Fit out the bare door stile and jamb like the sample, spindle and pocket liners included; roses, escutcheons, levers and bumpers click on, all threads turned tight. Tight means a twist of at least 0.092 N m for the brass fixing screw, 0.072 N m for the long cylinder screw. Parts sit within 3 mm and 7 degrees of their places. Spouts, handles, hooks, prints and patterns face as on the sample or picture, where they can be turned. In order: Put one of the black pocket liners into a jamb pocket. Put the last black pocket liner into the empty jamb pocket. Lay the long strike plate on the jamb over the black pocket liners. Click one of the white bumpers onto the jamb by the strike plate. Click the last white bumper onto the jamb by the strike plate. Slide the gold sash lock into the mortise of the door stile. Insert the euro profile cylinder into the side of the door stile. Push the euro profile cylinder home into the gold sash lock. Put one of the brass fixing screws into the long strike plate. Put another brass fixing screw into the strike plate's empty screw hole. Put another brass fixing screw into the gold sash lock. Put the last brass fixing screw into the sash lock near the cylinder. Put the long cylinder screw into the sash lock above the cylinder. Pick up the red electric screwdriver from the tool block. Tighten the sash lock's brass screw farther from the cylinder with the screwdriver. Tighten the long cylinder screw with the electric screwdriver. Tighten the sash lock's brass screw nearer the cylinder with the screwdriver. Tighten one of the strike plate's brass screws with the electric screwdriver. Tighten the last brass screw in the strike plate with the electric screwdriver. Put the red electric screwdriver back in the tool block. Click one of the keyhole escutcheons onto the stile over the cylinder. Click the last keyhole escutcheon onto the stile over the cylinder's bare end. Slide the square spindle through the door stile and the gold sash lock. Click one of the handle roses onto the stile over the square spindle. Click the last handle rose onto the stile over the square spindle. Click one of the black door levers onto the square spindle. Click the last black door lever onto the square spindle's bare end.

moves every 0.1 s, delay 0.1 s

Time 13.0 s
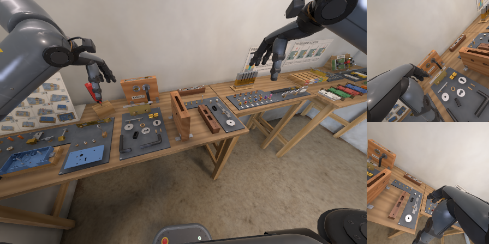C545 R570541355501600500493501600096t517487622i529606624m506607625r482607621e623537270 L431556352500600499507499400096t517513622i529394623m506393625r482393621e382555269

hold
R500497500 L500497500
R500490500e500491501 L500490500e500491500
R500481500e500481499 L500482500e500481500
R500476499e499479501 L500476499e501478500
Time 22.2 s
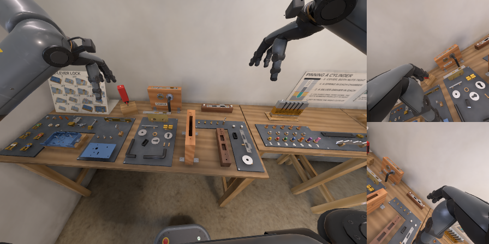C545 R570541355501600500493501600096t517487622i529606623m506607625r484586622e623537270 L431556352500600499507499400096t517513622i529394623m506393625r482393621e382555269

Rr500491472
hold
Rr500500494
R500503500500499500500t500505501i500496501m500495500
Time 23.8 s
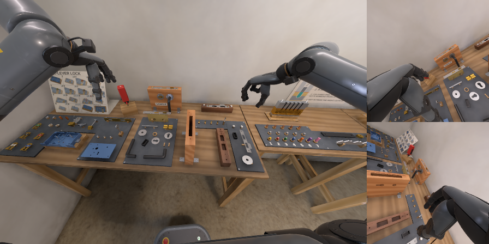C545 R575579361500600499438501579040t517513624i526569625m506569625r487540566e627547263 L431556352500600499507499400096t517513622i529394623m506393625r482393621e382555269

R506543507500481500500t500511500m500499500
R506542507500481500500t500503499i500497499m500497499
R506542507500481499500t501517495i499491497m500491496r500500498
R506542507500481499500t500503500i500501500m500499500r500500501
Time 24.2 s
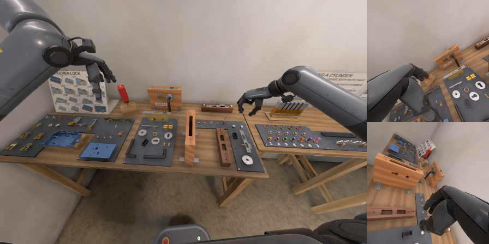C545 R578597364500600499419500558024t517524624i525565625m506565625r487540566e625559268 L431556352500600499507499400096t517513622i529394623m506393625r482393621e382555269

R506542507501481500500t501510498i500496499m500497499r500500499
R506542507501481500500t499494502i500505501m500505502r500500501
R506542506500481499500t499497501i500503501
R506540506500482499500
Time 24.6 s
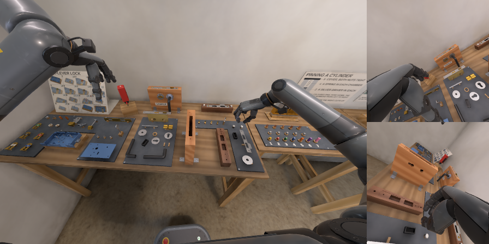C545 R581615367500600500406500533013t518532622i525561624m506562623r487540566e619570276 L431556352500600499507499400096t517513622i529394623m506393625r482393621e382555269

R505536506500483500500t500499501
R504529505500486500500
R502519503501491499500
R502511501501495499500
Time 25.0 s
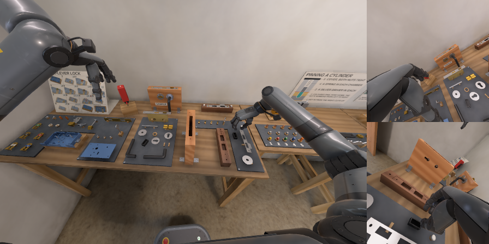C545 R583631370499600499400500509021t517528624i525565625m506565624r487540567e612577284 L431556352500600499507499400096t517513622i529394623m506393625r482393621e382555269

R502504501
R501502501500499500500
R500501500
hold
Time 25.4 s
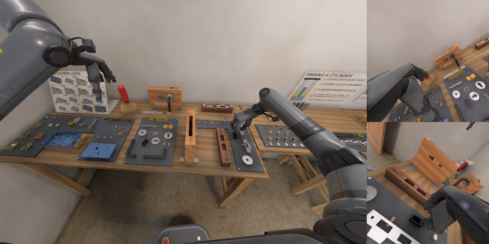C545 R584634370500600500400500504020t517528624i525565625m506565624r487540567e610578286 L431556352500600499507499400096t517513622i529394623m506393625r482393621e382555269

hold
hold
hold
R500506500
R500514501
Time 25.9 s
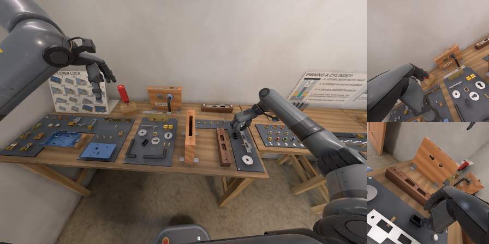C545 R584634370500600500400500504020t517528624i525565625m506565624r487540567e610578286 L431556352500600499507499400096t517513622i529394623m506393625r482393621e382555269

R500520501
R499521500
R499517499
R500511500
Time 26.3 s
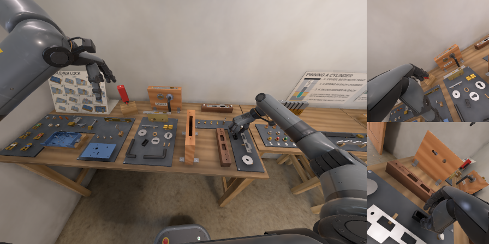C545 R584642370500600499400500504020t517528624i525565625m506565624r487540567e608581287 L431556352500600499507499400096t517513622i529394623m506393625r482393621e382555269

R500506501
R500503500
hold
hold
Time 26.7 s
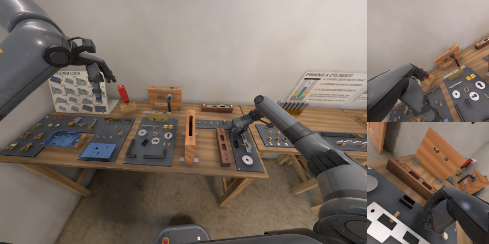C545 R584645370500600499400500504020t517528624i525565625m506565624r487540567e607582287 L431556352500600499507499400096t517513622i529394623m506393625r482393621e382555269

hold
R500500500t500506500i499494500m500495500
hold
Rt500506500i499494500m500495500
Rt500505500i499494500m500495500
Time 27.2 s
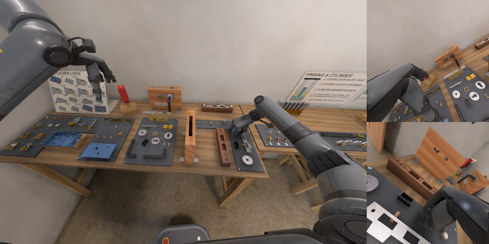C545 R584645370500600500400500504013t517532624i525561625m506562624r487540567e607582287 L431556352500600499507499400096t517513622i529394623m506393625r482393621e382555269

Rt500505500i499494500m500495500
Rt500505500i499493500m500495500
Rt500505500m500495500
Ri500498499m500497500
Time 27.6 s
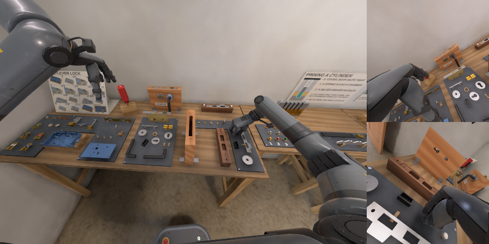C545 R584645371500600500400500504001t517538624i524555625m506556625r487540567e607582287 L431556352500600499507499400096t517513622i529394623m506393625r482393621e382555269

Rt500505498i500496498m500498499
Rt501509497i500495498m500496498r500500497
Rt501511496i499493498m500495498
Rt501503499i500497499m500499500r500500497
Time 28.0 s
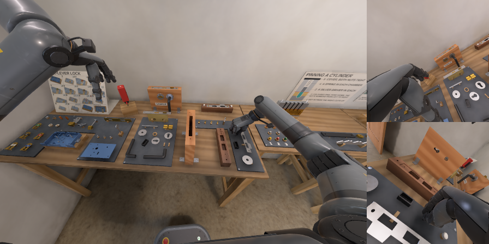C545 R584645370500600500400500504000t517541623i524552625m506552624r487540566e607582287 L431556352500600499507499400096t517513622i529394623m506393625r482393621e382555269

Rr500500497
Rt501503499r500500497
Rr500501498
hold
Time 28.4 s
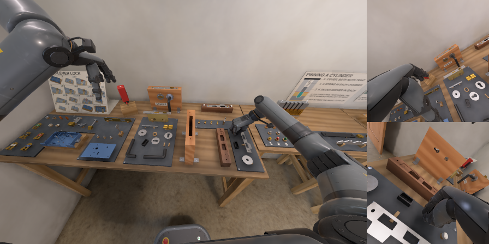C545 R584645370500600500400500504000t517541623i524552625m506552624r487540562e607582287 L431556352500600499507499400096t517513622i529394623m506393625r482393621e382555269

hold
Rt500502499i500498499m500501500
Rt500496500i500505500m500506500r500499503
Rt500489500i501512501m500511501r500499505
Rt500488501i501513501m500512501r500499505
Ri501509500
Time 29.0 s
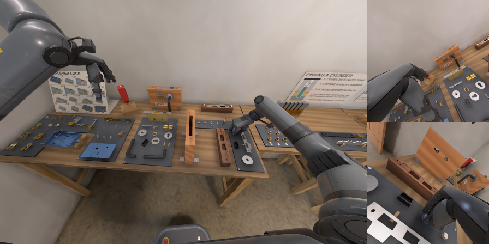C545 R584645370500600500400500504007t517535623i525559625m506559624r487540564e607582287 L431556352500600499507499400096t517513622i529394623m506393625r482393621e382555269

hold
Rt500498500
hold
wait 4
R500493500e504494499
